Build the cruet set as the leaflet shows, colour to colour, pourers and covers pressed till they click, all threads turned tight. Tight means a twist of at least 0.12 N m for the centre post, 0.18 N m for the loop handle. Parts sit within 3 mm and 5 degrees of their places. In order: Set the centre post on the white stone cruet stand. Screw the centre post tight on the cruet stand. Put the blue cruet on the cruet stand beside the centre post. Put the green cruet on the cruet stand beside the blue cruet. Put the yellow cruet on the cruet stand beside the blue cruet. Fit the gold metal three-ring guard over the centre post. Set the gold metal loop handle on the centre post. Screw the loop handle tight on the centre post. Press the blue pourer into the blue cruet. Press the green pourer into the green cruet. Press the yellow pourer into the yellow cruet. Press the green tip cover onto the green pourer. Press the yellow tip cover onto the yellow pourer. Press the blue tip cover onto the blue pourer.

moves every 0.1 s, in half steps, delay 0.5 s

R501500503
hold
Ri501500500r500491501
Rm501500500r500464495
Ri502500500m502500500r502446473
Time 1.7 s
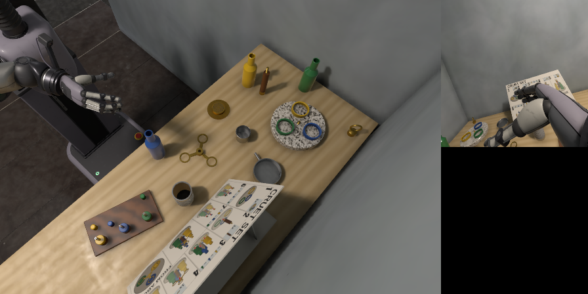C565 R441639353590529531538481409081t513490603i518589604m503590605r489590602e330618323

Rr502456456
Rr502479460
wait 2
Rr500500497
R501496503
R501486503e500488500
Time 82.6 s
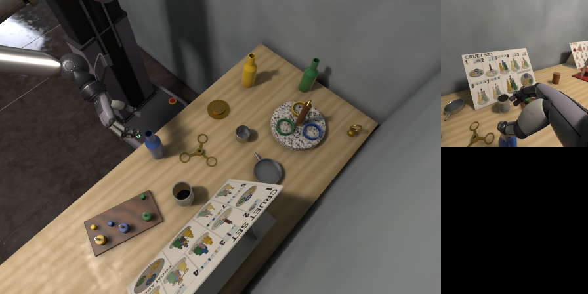C565 R445666346578563496495500400041t512513604i520566605m506566606r491534556e340628381

hold
hold
hold
hold
R500492500500498500500
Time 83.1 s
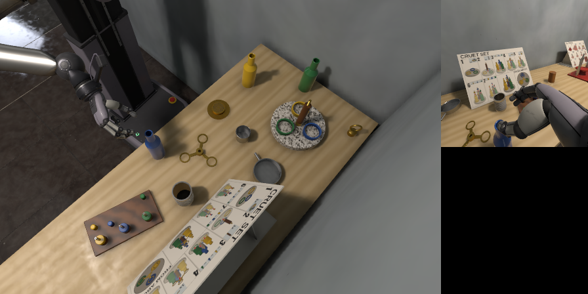C565 R444667346578563496495500400041t512513604i520566605m506566606r491534556e338628382

R498488499500494500500
R494502493500486500500
R489526489500480500500
R489554485500472500500
R493568485500466500500
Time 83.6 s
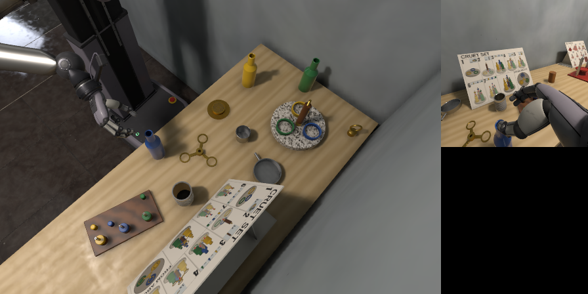C565 R444667346578563496495500400041t512513604i520566605m506566606r491534556e338628382

R504564489500470500500
R514550497500476500500
R515530501
R510514502
hold
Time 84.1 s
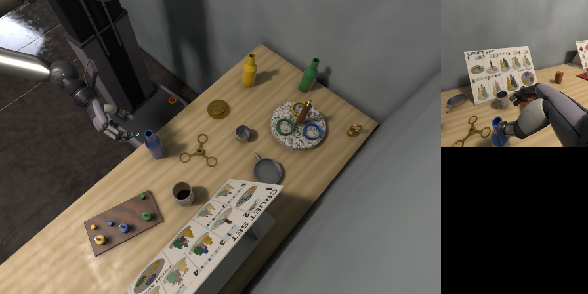C565 R443672344577563507509500400041t512513604i520566605m506566606r491534556e337628384

hold
hold
R513508505
R525518507t500503500i500497500m500497500
R533524508t501505500i500498500m500497499r500500499
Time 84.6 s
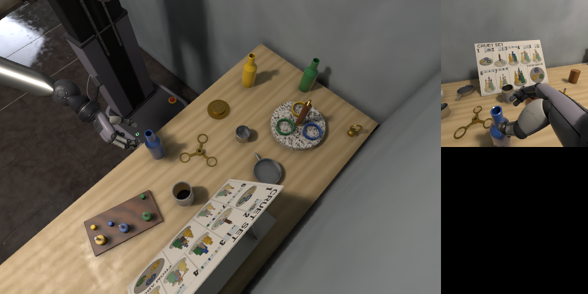C565 R444679343576563515520500402041t512513604i520566605m506566606r491534556e339628381

R535526509t500503500i500497500m500496500r501500500
R533524508t500503500m500498500
R527522508t500507499i499496499m500496499r500500499
R519514505t500501500i500499500m500499500r499500500
R511508504t500506499i500497500m500497499r500500499
Rt500498501i500500501m500501501r500500501
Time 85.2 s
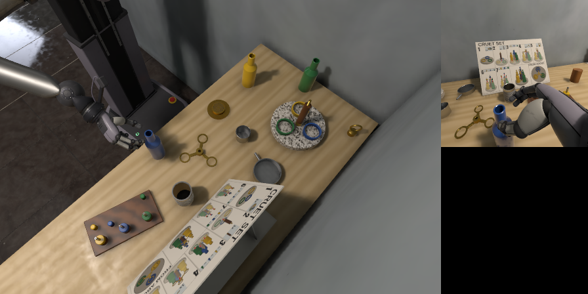C565 R448682344576563515520500402036t513515604i520564605m506564605r491534555e344627378

Rt500502500i500497500m500497500
Rt500502501i500495500m500496501
Rt500504500m500495500
Rt500504500i500495500m500495500
Rt500502500i500495500m500494500
